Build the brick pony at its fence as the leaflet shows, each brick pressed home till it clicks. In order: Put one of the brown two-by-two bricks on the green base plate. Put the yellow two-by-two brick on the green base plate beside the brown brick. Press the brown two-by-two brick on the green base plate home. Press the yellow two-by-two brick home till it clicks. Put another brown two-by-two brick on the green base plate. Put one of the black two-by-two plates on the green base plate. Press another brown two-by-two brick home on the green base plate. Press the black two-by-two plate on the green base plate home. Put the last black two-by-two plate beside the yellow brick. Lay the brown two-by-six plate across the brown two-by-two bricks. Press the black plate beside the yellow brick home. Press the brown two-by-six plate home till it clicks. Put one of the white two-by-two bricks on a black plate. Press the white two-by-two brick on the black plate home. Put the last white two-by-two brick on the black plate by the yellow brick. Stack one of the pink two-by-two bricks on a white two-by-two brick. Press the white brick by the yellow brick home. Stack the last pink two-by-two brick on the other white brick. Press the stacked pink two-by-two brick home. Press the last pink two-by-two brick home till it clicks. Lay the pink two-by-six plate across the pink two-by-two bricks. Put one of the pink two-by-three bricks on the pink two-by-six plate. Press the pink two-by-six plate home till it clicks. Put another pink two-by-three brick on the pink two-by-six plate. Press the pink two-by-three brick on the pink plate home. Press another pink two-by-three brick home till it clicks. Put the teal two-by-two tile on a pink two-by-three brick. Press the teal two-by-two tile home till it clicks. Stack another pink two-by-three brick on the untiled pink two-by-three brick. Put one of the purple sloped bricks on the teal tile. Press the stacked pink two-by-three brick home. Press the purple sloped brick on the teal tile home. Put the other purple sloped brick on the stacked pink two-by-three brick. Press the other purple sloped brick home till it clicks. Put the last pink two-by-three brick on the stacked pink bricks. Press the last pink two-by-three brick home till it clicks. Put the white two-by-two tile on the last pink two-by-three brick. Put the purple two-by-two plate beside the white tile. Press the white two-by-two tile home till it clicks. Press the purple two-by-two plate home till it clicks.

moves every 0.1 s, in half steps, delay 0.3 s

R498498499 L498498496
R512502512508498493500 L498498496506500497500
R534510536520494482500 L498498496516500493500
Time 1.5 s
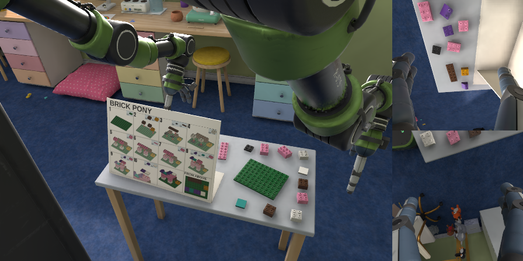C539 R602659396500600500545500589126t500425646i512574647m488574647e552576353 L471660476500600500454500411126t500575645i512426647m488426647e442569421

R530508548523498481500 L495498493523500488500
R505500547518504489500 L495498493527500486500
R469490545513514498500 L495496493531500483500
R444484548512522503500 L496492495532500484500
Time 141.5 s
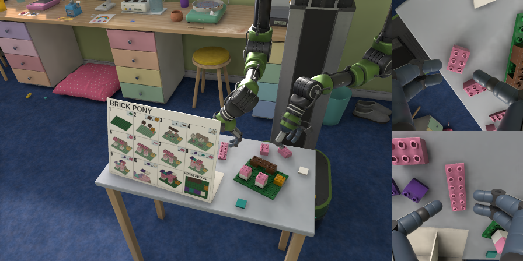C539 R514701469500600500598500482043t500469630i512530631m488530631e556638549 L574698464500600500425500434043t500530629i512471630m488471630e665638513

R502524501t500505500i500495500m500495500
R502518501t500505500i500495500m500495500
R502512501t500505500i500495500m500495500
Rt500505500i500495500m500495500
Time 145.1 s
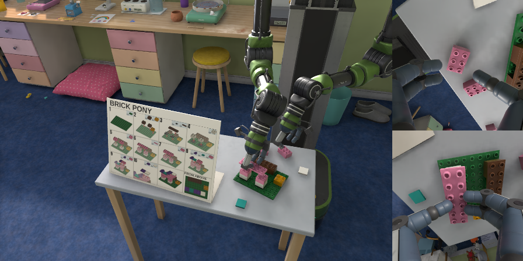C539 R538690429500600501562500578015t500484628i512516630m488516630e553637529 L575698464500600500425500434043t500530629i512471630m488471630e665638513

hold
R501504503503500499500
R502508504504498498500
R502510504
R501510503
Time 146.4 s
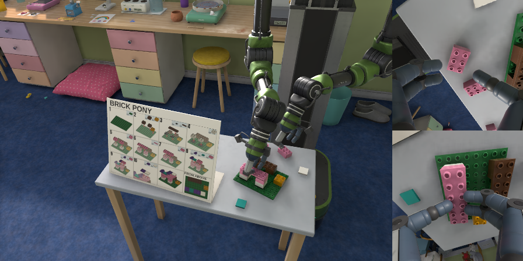C539 R539695429501600502559498580015t500484628i512516630m488516630e553637528 L575698464500600500425500434043t500530629i512471630m488471630e665638513

hold
R501506503t500502499i500497499m500497499 L500510500
R501502503t500500499i500500501m500500501 L500522500500502500500
Rt500499500i500502500m500502500 L501534498
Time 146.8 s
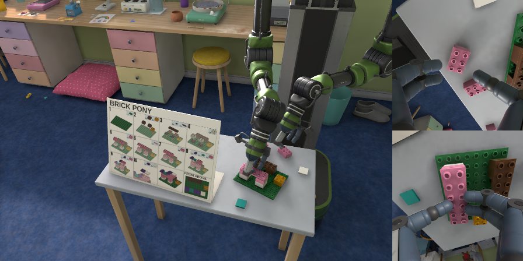C539 R539695429501600501559498580015t500484628i512516630m488517630e553637528 L575698464500600500425500434043t500530629i512471630m488471630e665638513

R501500503t500497500i500503500m500503500 L500540500
R501494503t500496501i500504500m500504500 L500538500
R501490503t500501503i500496501m500496501 L501534503t500496500i500504500m500504500
R500486500499500502500t500502502i500496501m500496501 L501526503t500495500i500505500m500505500
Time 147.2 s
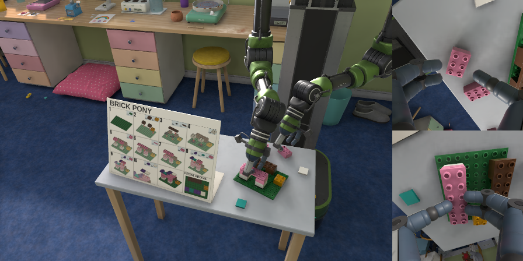C539 R539695429501600502559498580016t500484627i512517630m488517630e553637528 L575702464500600500424501435043t500530629i512471630m488471630e665638513

R500488500t500504501m500495500 L502522501t500495500i500505500m500505500
R498490499496500502500t500505500i500495500m500495500 L502514501t500495500i500505500m500505500
Rt500505500i500495500m500500499 Lt500495500i500505500m500505500
R500496500t500505500i500495500m500501500 Lt500500501i500505500m500500501
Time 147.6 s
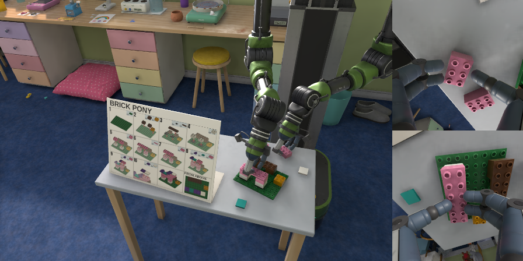C539 R539694429501600502559498580015t500484629i512516631m488516631e553637528 L574707464500600500424501435035t500527629i512474630m488474630e664638512

R500498500497500501500t500505500i500495500m500502500 Lt500501500i500505500m500499500
Rt500505500i500495500 Lt500498499i500500499m500502499
Rt500504500i500495500 Lt500494497i500501499m500504498
R502500501t500501499i500499499m500498499 Lt500492496i500502498m500505498
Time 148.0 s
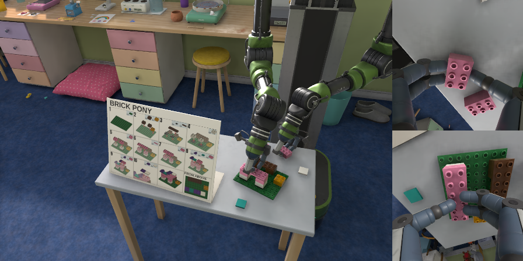C539 R539693429500600500559500580006t500490629i512511631m488514630e553637529 L575709464500600500424500435029t500524630i512479631m488476631e664638512

R502502501t500503498i500498498m500495499 Li500504499
Rt500505497i500496498m500494498 Lt500494498
R501504503t500505497i500496498m500495498 Lm500505498
R501510503
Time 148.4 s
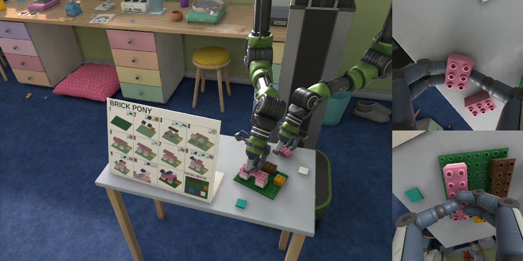C539 R538693428500600499559501580000t500494629i512506630m488514630e553637529 L575709464500600500424500435027t500522628i512479630m488477630e664638512

R500518504t500500501i500499500m500500501
R501524505t500499501
R500530507i500500501
R501538510t500501500i500499501
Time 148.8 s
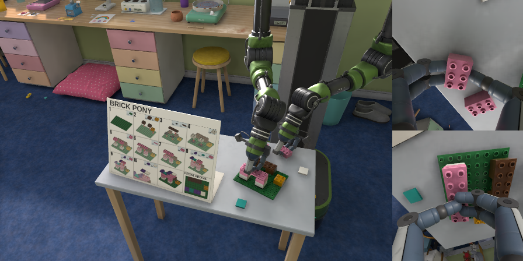C539 R539694428500600499559501581000t500497627i512505629m488509628e553637529 L575709464500600500424500435027t500522629i512479630m488477630e664638512

R499540509t500502499i500498500m500499500
R498538511t500503499i500498501
hold
R498534508
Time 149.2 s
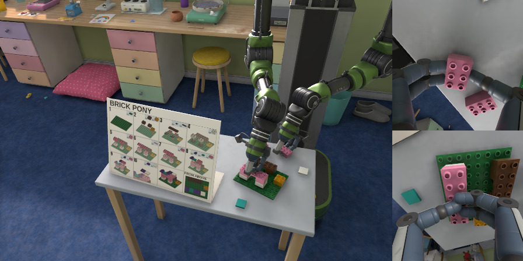C539 R539696429500600498559502581000t500497627i512503627m488508627e553637529 L575709464500600500424500435027t500522629i512479630m488477630e664638512

hold
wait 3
L496502495t500495498i500505497
L494502494
hold
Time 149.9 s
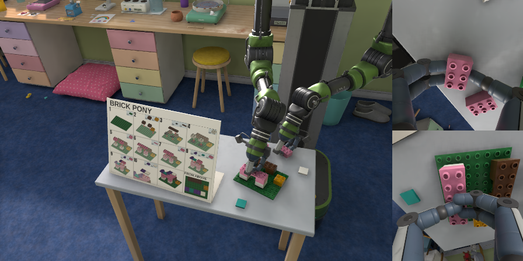C539 R539696429499600498559502581000t500498626i512502625m488507625e553637530 L575709464500600500424500435027t500522629i512479630m488477630e664638512

hold
hold
R496508502
R497484498
